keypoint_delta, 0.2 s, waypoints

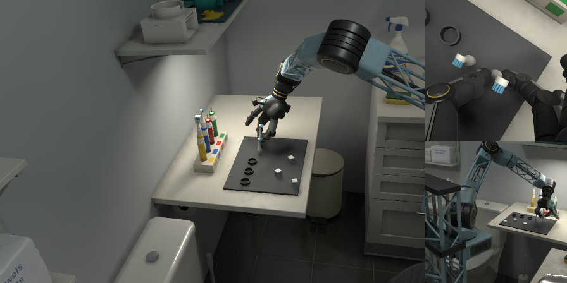R 92 902 1466, -42 90 -6, -23 -5 97, 10, tips 0 -17 175, 30 98 175, 0 15 178, -30 103 173. Base. Camera 1800, -6 52 85, 99 12 0

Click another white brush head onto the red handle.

R475470511499500510503501491t500525487i500497501m500460477r500505496 B500500500
